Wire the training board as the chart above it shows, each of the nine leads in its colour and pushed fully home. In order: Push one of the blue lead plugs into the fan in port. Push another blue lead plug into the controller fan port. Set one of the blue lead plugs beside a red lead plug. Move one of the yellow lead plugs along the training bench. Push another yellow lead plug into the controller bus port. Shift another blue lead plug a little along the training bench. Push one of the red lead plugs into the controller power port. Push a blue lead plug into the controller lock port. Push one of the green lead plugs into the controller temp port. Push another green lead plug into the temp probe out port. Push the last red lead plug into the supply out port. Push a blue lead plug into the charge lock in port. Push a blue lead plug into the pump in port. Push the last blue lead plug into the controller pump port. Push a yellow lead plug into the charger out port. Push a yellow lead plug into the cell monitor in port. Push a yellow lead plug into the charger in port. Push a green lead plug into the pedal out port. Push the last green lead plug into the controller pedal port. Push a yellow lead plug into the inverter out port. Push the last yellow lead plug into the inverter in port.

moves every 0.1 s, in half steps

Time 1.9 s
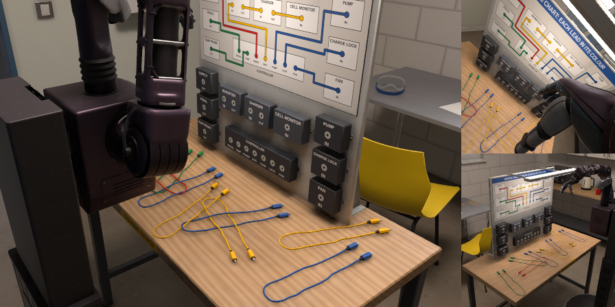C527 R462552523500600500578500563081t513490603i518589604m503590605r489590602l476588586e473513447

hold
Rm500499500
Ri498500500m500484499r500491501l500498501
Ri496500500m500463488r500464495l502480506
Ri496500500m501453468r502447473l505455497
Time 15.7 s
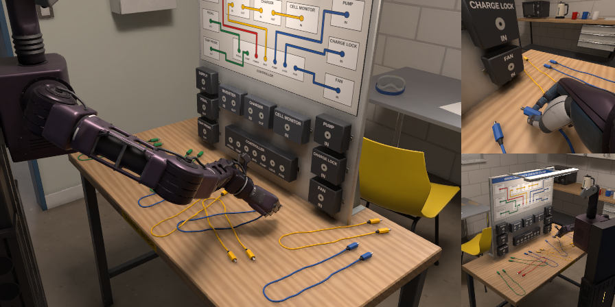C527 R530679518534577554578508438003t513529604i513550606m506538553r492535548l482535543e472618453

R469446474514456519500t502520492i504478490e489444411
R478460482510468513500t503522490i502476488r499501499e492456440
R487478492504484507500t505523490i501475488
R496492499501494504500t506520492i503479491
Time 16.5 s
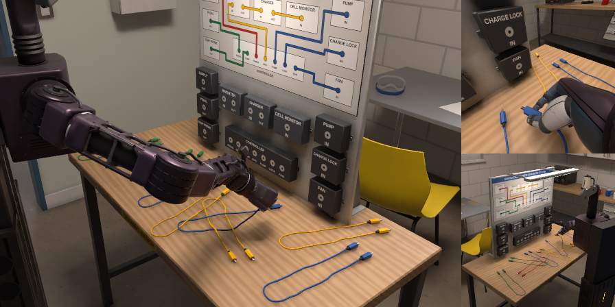C527 R525671515513575564589520458003t514528604i513550606m506538553r491536547l482535543e471609440

hold
R497500499
hold
hold
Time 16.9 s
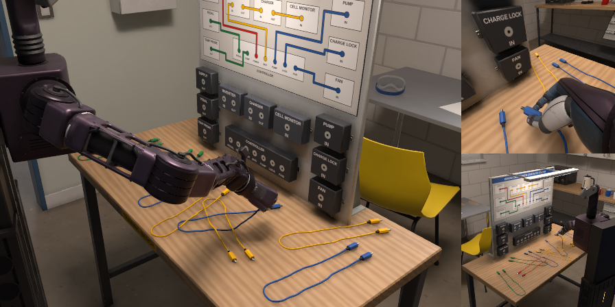C527 R525671515513575564589520458003t514528604i513550606m506538553r491536547l482535543e470609440

hold
B500501500
B504509499
R497498503 B510522498
B515533497
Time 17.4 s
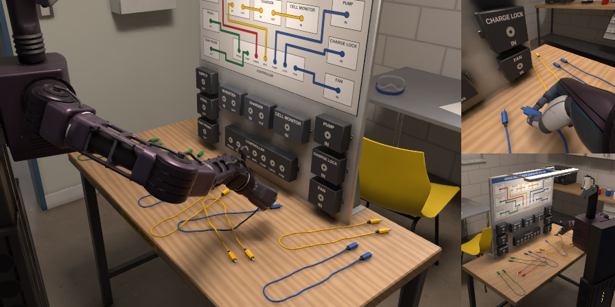C527 R525671517514575565588520458003t514528604i513550606m506538553r491536547l482535543e470609444

B516536498
B512529498
B506515499
hold
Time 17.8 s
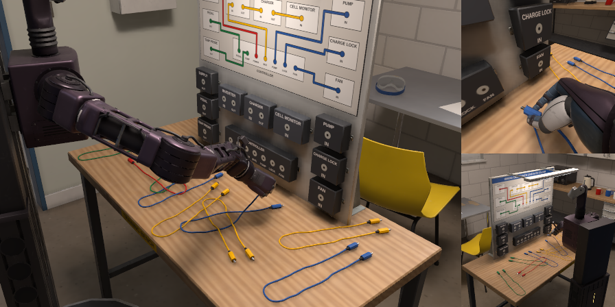C527 R526671532514576564588520457003t514528604i513550606m506538553r491536547l482535543e470609457

hold
Rt500511497
hold
hold
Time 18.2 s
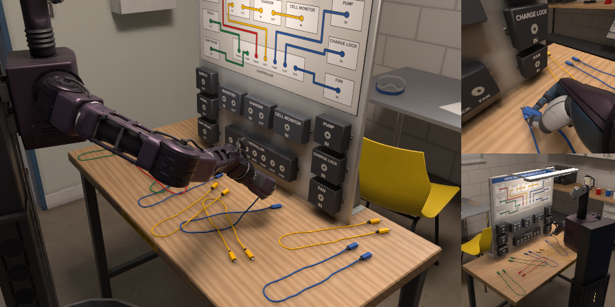C527 R526671530514575564588520457003t513528604i513550606m506538553r491536547l482535543e470609456

hold
hold
hold
R504498480504510505500
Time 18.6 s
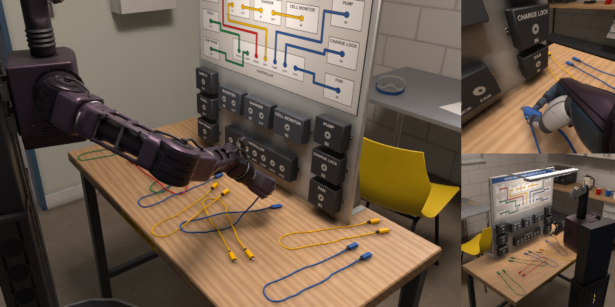C527 R526671531514575564588520457003t513528604i513550606m506538553r491536547l482535543e470609456

R512498457505520511500
R520496429509532516500
R524496415512540519500
R527498406517544520500e482484462
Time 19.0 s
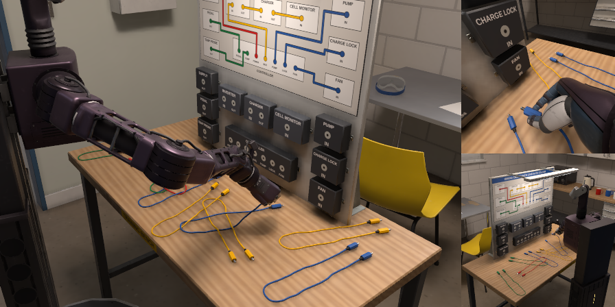C527 R530670519519573566576531443003t513528604i513550606m506538553r491536547l482535543e468608451

R531498413516542518500e487484471
R549502443512536511500e503494501
R567508479503528503500
R577514520497516497500t502513496i502487495
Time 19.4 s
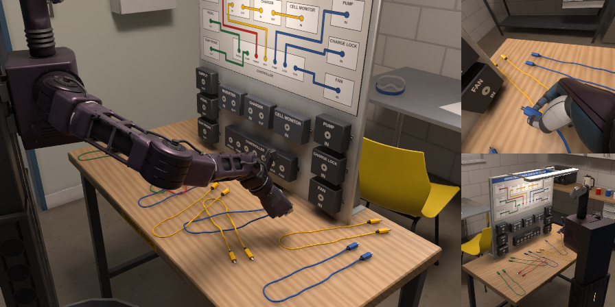C527 R540671506530569566557542430003t513528604i513550606m506538553r491536547l482535543e468607451

R574514544492506494500t502516495i503484494
R561510548492502494500t502518494i503482493
R545504538t503520492i504480492
R524500522t503522491i505478490
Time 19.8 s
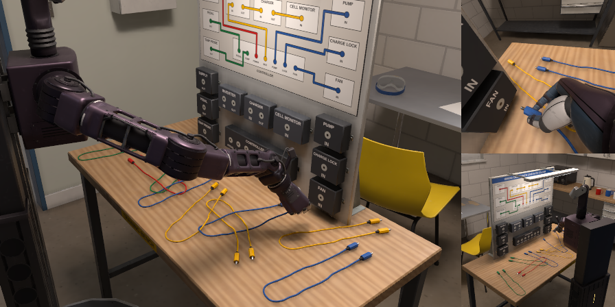C527 R552674514533571562556538426002t513529604i513550606m506538553r491536547l482535543e474611466

Rt503524489i505476488
Rt502517494i504482493
Rt501511496i502488496
hold
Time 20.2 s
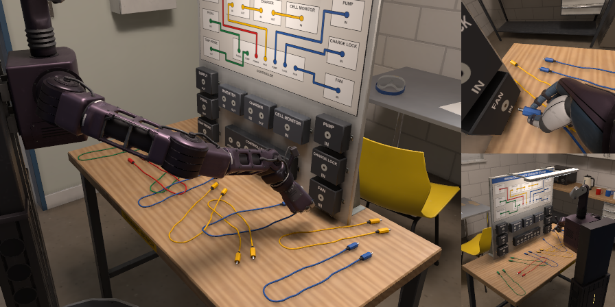C527 R554674515534571562556538426002t512529604i518550606m506538553r491536547l482535543e474611468

Rt503511496i497487495
Ri501487496
hold
hold
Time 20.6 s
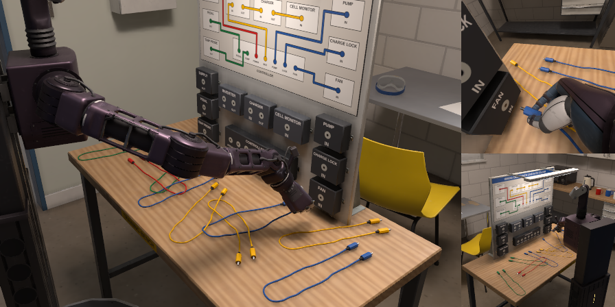C527 R554674515534571562556538426003t513529604i514550606m506538553r491536547l482535543e474611468

hold
R512498513498496501500
R526498521497492503500
R527498525497490505500
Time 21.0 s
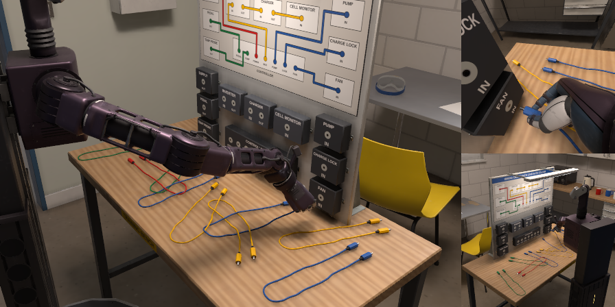C527 R556674517532572562557538427003t513529604i514550606m506538553r491536547l482535543e475611472

R520498517497492503500
R512498511498494501500
R509496510
R507496508
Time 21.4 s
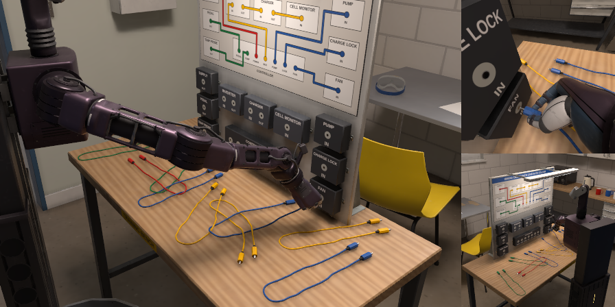C527 R559674519527573562560538429003t513529604i514550606m506538553r491536547l482535543e476612478

R507498508
R504498507
Rt503513496i501485494
R500496508t505516495i502482493
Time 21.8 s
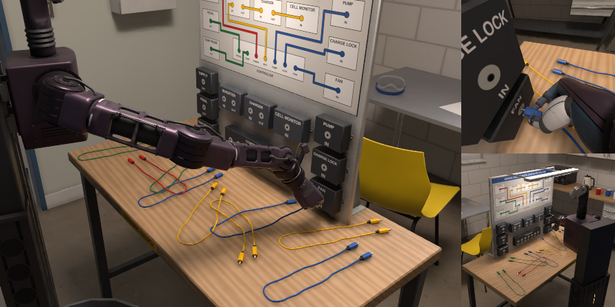C527 R560674520527573562560538429002t512529604i514550606m506538553r491536547l482535543e476612481

R502496508t505518494i503481492
Rt506521492i504479491
R500498506500500500500t506522490i504476489
Rt506523490i503475488
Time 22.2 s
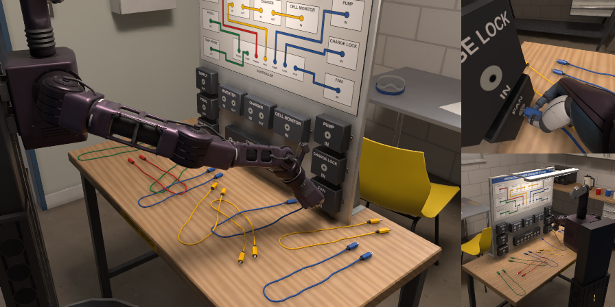C527 R561674520527573562560537429002t512529604i513550606m506538553r491536547l482535543e476612482

hold
hold
hold
hold
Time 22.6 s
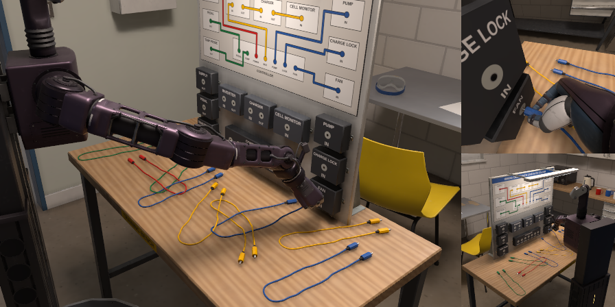C527 R561674520527574562560537429002t513529604i513550606m506538553r491536547l482535543e476612482

R503496510t506525488i505474487
R504494513t506526487i506472486
R505494515t506527487
R505494517i506472485
